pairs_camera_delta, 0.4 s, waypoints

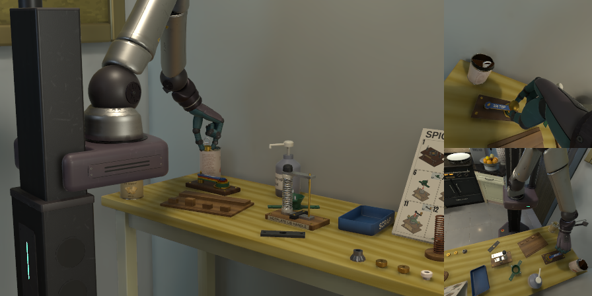R -41 -6 1967, 0 98 19, 88 -9 47, 10, tips 16 29 124, 15 62 125, 7 45 63, -10 43 56, -22 42 51. Base. Camera 1281, 0 -98 -19

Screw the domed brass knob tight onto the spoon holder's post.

position x=-23 y=+45 z=+49 rotation rx=-0.1 ry=-4.2 rz=-0.8 grip=-10 thumb thumb_x=+1 thumb_y=+11 thumb_z=-3 index index_x=+2 index_y=-10 index_z=-3 ring ring_x=+0 ring_y=+0 ring_z=+0 little little_x=+0 little_y=+0 little_z=+0 | base forward=+0 left=+0 turn_left=+0.0
